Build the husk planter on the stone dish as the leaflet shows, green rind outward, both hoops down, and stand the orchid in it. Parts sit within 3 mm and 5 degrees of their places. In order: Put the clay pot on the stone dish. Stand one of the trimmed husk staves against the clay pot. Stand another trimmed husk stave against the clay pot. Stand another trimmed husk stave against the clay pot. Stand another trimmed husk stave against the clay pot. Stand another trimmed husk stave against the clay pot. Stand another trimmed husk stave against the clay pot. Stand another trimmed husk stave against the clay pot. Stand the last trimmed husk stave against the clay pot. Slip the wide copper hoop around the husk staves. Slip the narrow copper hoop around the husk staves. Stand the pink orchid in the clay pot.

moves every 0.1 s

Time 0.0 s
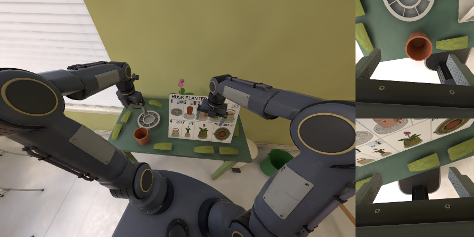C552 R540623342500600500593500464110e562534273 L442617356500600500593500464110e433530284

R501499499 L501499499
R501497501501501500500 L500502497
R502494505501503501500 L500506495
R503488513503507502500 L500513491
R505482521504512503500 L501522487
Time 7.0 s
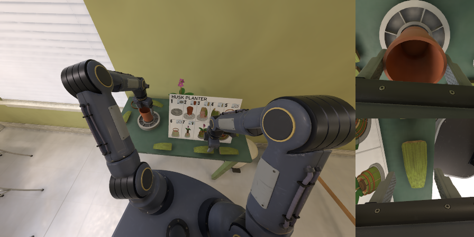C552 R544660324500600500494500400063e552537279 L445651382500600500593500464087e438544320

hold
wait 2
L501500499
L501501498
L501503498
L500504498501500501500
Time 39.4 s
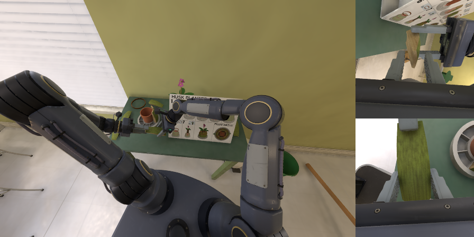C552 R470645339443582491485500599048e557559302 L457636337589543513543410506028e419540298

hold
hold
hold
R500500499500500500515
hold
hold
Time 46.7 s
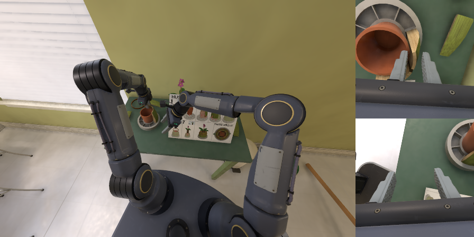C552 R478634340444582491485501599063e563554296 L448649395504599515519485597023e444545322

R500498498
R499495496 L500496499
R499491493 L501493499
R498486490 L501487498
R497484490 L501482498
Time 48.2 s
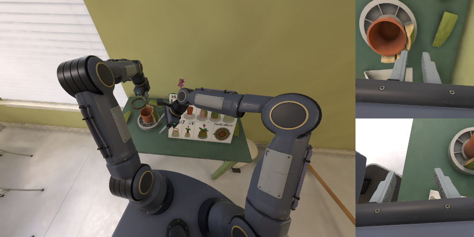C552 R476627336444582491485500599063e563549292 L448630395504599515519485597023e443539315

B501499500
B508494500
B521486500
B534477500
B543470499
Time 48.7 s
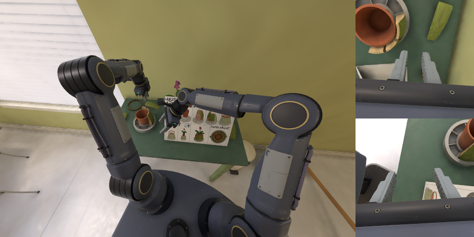C552 R477627336444582491485500599063e562549291 L448630395504599515519485597023e442539314

B546467499
B544469499
B538473500
B527481500
B514490500
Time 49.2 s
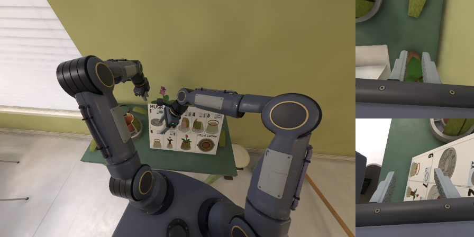C552 R476627335443582491485501599063e562549291 L447630394503599515519485597023e441539313

hold
hold
hold
hold
hold
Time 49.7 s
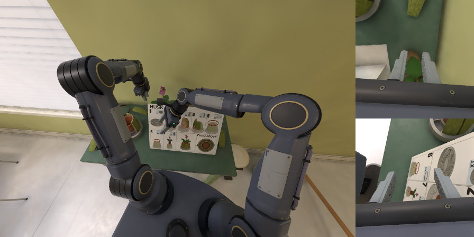C552 R476627336444582491485501599063e563549292 L448630395504599515519485597023e443539315

hold
hold
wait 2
R506497497499502499500 L504495495500503498500
R512495495497504498500 L507489491501506496509
R523491492494508496500 L513479483502511492500
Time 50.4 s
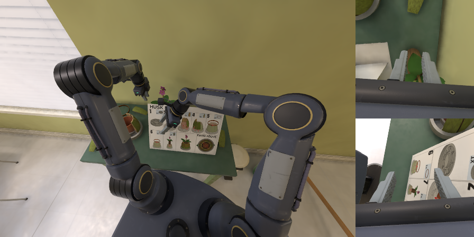C552 R478626335444583491487503599063e564548291 L449629393507599515523484596023e442538313

R533488490491511494500 L519470477503516489500
R543484487489515492500 L523462471504521486500
R548482485488518491500 L526458467506523484500
R552484486487519490500 L528456464508524483500
R554489489487520490500 L530457463510524482500
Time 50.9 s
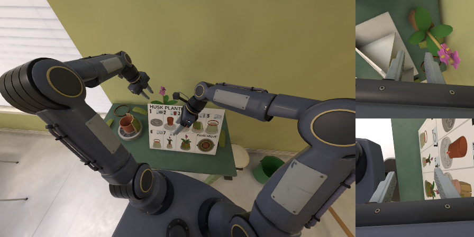C552 R500618329453588488517522596063e572539277 L460610379536592516549466580032e434532295

R554496494489521490500 L531466462512523482500
R555501498489522490500 L532474460513522482500
R557505500489523490500 L534482454515522482500
R556508501490522490500 L536489452516520483500
R556509502491523490500 L536494451517518483500
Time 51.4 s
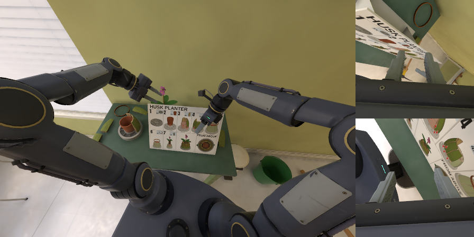C552 R528619328464592487556533576063e577535268 L477598358569571516559433546032e432529275

R557509503492523490500 L536495451518517483500
R555510504493523491500 L532496455518515484500
R554511505495523492500 L527497461516512486500
R554513508496522493500 L519498471512508490500
R551514511498520495500 L512498483507504494500
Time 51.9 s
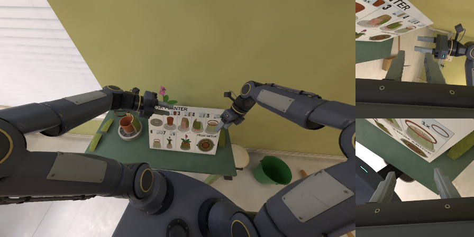C552 R557625331472596489586530542063e581536267 L492596337587546515545411510032e431529262

R551518514499520496500 L506498491504502497500
R548519516500519496500 L502499496
R540522519497518496500
R531524522492517495500
R519530527486515492500
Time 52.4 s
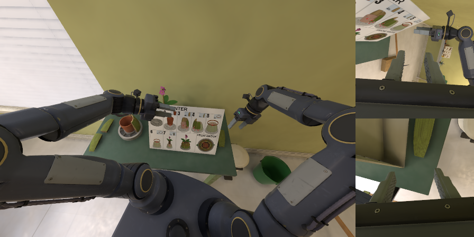C552 R579636341476597491597524509063e585543277 L493596335589543515543410507032e430530260

R508533528483513490500
R497537526484510489500
R490537520486508489500
R484536514490504490500
R483531507494501492500
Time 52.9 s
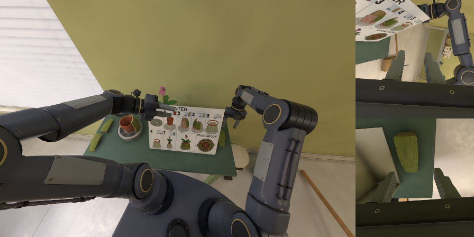C552 R578655352490594468599506488063e575563301 L493596335589543515543410507032e430530260

R486522502498500495500
R491515500499500496500
R496506500
hold
R500499499
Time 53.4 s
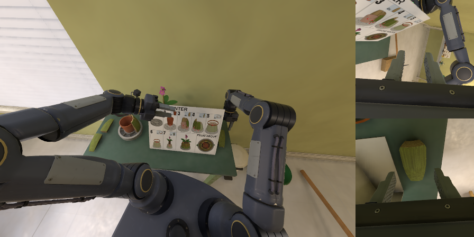C552 R574661353496594466599500488063e571568305 L493596335589543515543410507032e430530260

hold
hold
R500502498
R500506497
R500512494
R500517492
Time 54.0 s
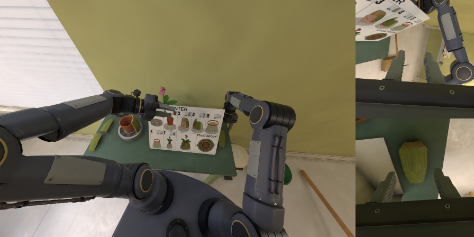C552 R574665352496594466599500488063e571568305 L493596335589543515543410507032e430530260

R499520491
R499523491
R499521491
R500517492
R500511495
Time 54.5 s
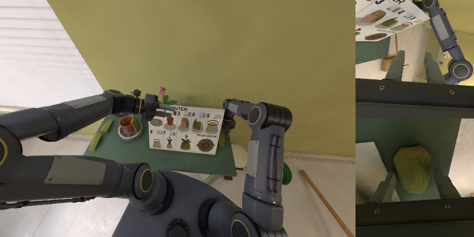C552 R573675348496594466599500488063e571571307 L493596335589543515543410507032e430530260

R500507496500500501478
hold
R500500499
hold
hold
